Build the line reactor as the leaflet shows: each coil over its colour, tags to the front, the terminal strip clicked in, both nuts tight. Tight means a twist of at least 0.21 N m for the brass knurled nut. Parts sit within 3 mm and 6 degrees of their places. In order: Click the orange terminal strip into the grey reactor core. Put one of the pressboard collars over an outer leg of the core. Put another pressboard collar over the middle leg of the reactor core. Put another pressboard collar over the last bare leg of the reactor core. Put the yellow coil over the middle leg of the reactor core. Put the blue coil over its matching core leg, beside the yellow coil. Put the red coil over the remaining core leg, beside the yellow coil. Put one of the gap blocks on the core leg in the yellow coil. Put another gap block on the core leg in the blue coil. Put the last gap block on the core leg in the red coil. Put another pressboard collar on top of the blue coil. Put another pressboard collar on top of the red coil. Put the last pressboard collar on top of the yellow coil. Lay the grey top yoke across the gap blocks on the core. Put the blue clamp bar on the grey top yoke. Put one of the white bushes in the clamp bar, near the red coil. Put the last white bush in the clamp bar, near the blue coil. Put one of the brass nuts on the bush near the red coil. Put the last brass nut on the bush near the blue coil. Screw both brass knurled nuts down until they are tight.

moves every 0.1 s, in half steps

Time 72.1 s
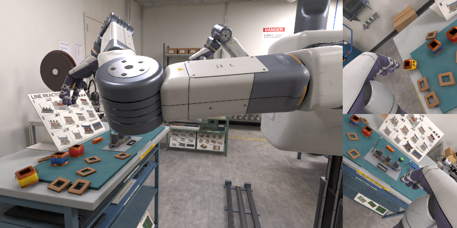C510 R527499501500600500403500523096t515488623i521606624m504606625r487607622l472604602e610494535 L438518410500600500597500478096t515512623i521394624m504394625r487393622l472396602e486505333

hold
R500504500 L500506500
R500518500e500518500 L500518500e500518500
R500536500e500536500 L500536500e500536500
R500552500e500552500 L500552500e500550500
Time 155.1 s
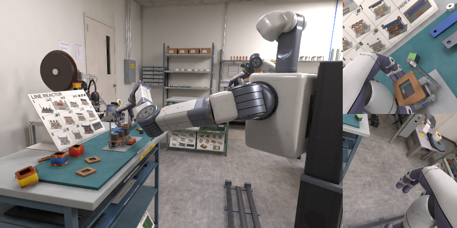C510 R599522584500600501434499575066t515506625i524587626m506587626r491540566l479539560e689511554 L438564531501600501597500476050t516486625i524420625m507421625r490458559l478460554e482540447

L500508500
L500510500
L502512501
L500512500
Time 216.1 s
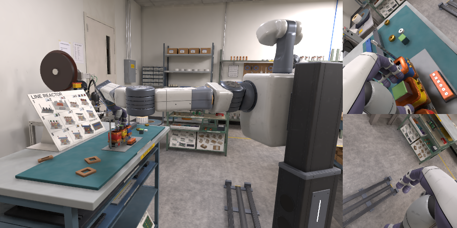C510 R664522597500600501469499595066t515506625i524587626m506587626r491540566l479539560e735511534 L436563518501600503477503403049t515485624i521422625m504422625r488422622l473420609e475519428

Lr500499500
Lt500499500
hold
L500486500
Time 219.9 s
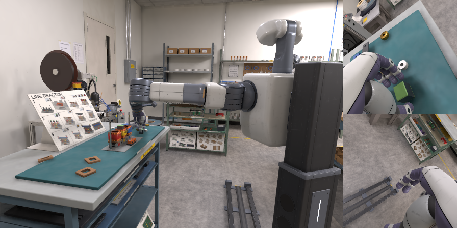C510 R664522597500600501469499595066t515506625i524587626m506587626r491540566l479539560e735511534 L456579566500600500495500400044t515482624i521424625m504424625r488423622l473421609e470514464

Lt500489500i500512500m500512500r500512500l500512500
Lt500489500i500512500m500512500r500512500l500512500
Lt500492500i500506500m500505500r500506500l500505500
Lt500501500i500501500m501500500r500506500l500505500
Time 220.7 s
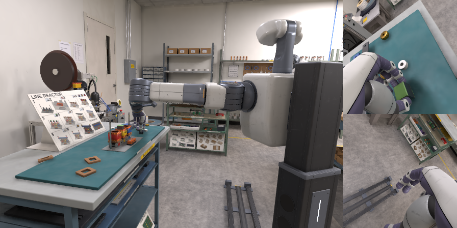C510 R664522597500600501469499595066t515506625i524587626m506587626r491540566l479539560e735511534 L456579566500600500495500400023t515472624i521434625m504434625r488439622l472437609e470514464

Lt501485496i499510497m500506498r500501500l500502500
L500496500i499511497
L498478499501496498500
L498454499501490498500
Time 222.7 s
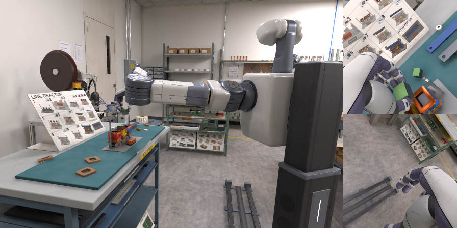C510 R664522597500600501469499595066t515506625i524587626m506587626r491540566l479539560e735511534 L439546534500600500593500462023t515473624i521435625m504434625r488440622l472439609e471511442

L502590501500464500500e500500516
L500568500500474500500e498498514
L500534500500486500500e499496510
L501514498
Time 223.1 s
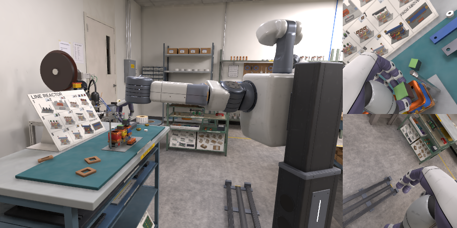C510 R664522597500600501469499595066t515506625i524587626m506587626r491540566l479539560e735511534 L439558534500600499597500477023t515473624i521435625m504434625r488440622l472439609e471511444

hold
hold
hold
L500500500501500498500
L500502503503498497500
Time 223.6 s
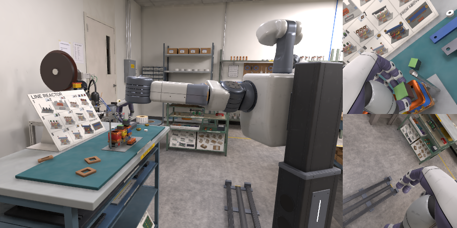C510 R664522597500600501469499595066t515506625i524587626m506587626r491540566l479539560e735511534 L439558534501600500597499477023t515473624i521435625m504434625r488440622l472439609e471511444

hold
L500500503501498498500
L500502500500500497500
L500506500
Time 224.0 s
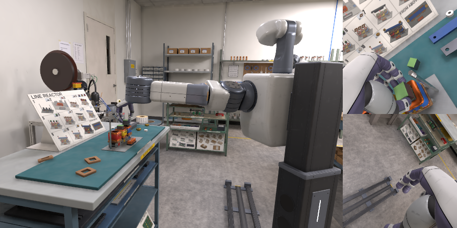C510 R664522597500600501469499595066t515506625i524587626m506587626r491540566l479539560e735511534 L439558534503600500598498478023t515473624i521435625m504434625r488440622l472439609e471511445

L500510500
L500510500
L500510500
L501510498
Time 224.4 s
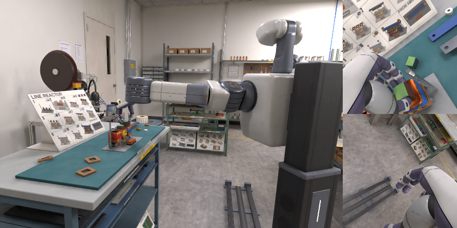C510 R664522597500600501469499595066t515506625i524587626m506587626r491540566l479539560e735511534 L439560534503600500598497478023t515473624i521435625m504434625r488440622l472439609e471511445

L501510498
L500510500
L500508500
hold
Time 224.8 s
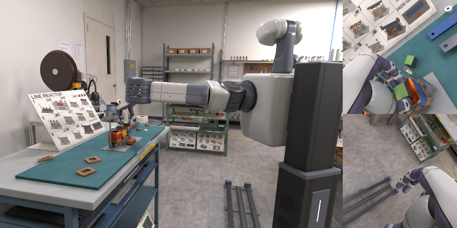C510 R664522597500600501469499595066t515506625i524587626m506587626r491540566l479539560e735511534 L439562534503600500598497478023t515473624i521435625m504434625r488440622l472439609e471511445

hold
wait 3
L500502500t500492498i500505499m500503499
Lt500501500i500501500m500501500
Lt500502500i500498500m500498500r500498500l500498500
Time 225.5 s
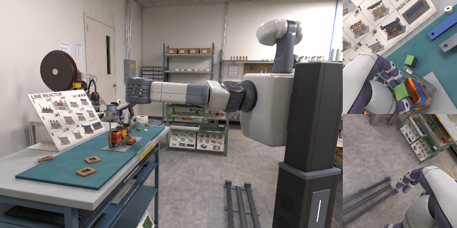C510 R664522597500600501469499595066t515506625i524587626m506587626r491540566l479539560e735511534 L439562534503600500598497478025t515474624i521434625m503434625r488440622l472439609e471511445

Lt500503500i500496500m500495500r500495500l500495500
Lt500509500i500488500m500489500r500489500l499486500
Lt500511500i500489500m500490500r500484500l500487501
Lt500507500i500492500r500486500l500487500
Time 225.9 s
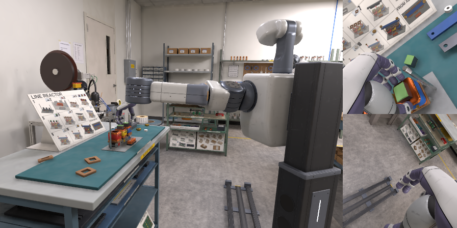C510 R664522597500600501469499595066t515506625i524587626m506587626r491540566l479539560e735511534 L439562534503600500598497478043t515482624i521424626m503424625r488429622l472426610e471511445

Ll501493499
hold
hold
hold
hold
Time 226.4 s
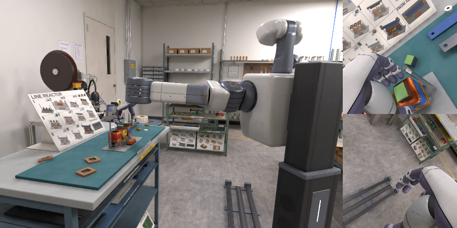C510 R664522597500600501469499595066t515506625i524587626m506587626r491540566l479539560e735511534 L439562534503600500598497478048t515485624i521421625m503422625r488421622l472419609e471511445

L500486500502502501500
L499460502502506501500
L481442510500522500500
L453438523499544502500
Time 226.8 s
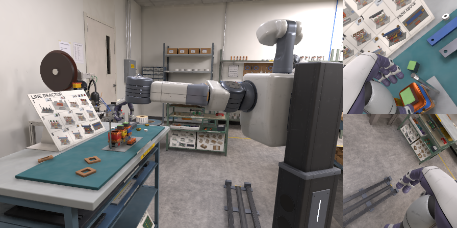C510 R664522597500600501469499595066t515506625i524587626m506587626r491540566l479539560e735511534 L437555535503600500595498470048t515485624i521421625m503422625r488421622l472419609e471511444

L426462536499562502500
L409498543502572501500
L415540539502572501500
L438576528503570503500e497502527
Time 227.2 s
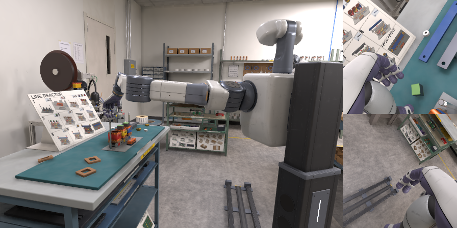C510 R664522597500600501469499595066t515506625i524587626m506587626r491540566l479539560e735511534 L421556542502600499572498431048t515485624i521421625m503422625r488421622l472419609e470510448

L464586516503560503500
L481578507503548503500
L493554502503532503500
hold
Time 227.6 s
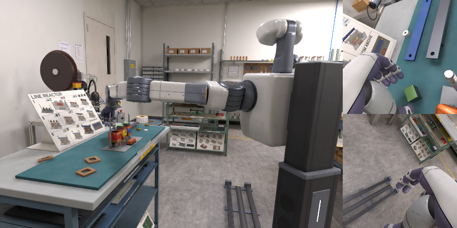C510 R664522597500600501469499595066t515506625i524587626m506587626r491540566l479539560e735511534 L418569544501600500549500413048t515485624i521421625m503422625r488421622l472419609e470512452

L500508500502506501500
hold
hold
hold
L499518502t500499500i500501500r500502500l500502500
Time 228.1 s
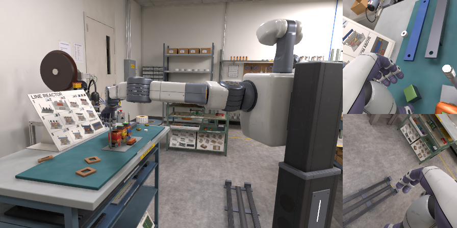C510 R664522597500600501469499595066t515506625i524587626m506587626r491540566l479539560e735511534 L418569544500600500548500412048t515485624i521421625m503422625r488421622l472419609e470512452

L496532505499498502500t500494500i500503500m501501500
L496544505t500499500i500501500m501500500
L498540506t501493500i500504500m500502500
L499534502t500501500i500501500m500501500
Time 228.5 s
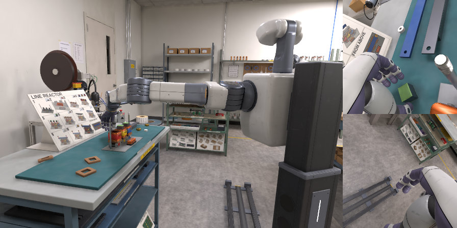C510 R664522597500600501469499595066t515506625i524587626m506587626r491540566l479539560e735511534 L417576545500600500548500413043t515481624i521424625m504423625r488423622l472421609e470513454

L500524500
hold
L501506498
hold
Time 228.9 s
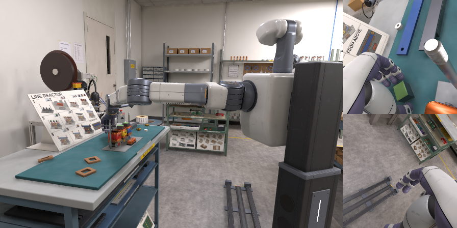C510 R664522597500600501469499595066t515506625i524587626m506587626r491540566l479539560e735511534 L417579545499600500548500413044t515483624i521424625m504424625r488423622l472421609e470514454

hold
hold
Lt500489500i500512500m500511500r500512500l500513500
hold
Lt500489500i500506500m500511500r500511500l500507500
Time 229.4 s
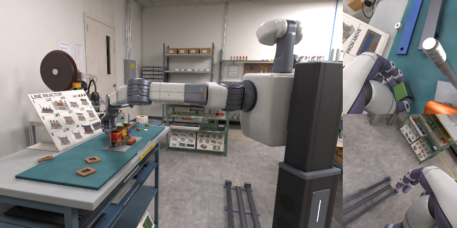C510 R664522597500600501469499595066t515506625i524587626m506587626r491540566l479539560e735511534 L417579545499600500548500413026t515474624i521433626m504433625r488433622l472433609e470514454

Lt500498500m500505500l500503500
Li500504499m500500499r500505500l500504500
Lt501492498i500508498m500501499
Lt502485495i500510497m500503498
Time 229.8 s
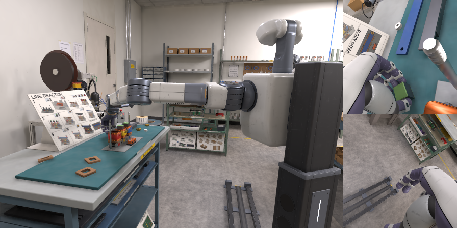C510 R664522597500600501469499595066t515506625i524587626m506587626r491540566l479539560e735511534 L417579545499600500548500413024t515473624i521435625m504433625r488439622l472436609e470514454

Lt502484495m500504498
Lt501484495i499510497m500506498r500502500l500502500
Lt501485496i499511497
L500488500500498500500
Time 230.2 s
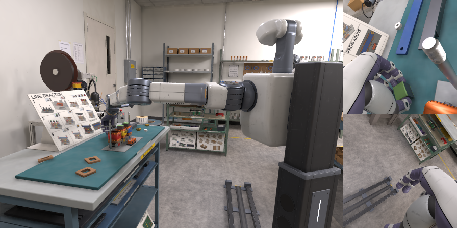C510 R664522597500600501469499595066t515506625i524587626m506587626r491540566l479539560e735511534 L417579544500600500548500413023t515472624i521435625m504434625r488441622l472438609e470514454

L500468500500494500500
L502438494500484500500
L507410483500472500500
L515398462500460500500
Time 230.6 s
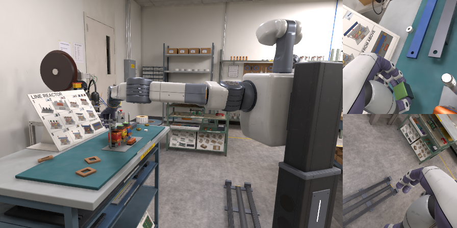C510 R664522597500600501469499595066t515506625i524587626m506587626r491540566l479539560e735511534 L418567542500600500559500419023t515472624i521435625m504434625r488441622l472439609e470512451

L522404442500456500500
L528420420500454500500
L532436406500454500500
L537452397498452499500
